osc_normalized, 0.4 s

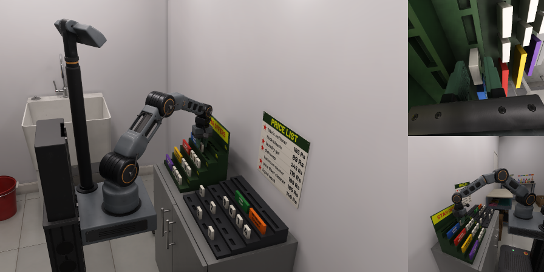R 527 311 181, 0 1 -100, -100 1 0, 25. Base. Camera -90 -1188 978, 35 84 -42, 93 -37 4

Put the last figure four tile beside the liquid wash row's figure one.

[-0.011, -0.130, 0.198, 0.000, 0.000, 0.000, 0.47, 0.000, 0.000, 0.000]
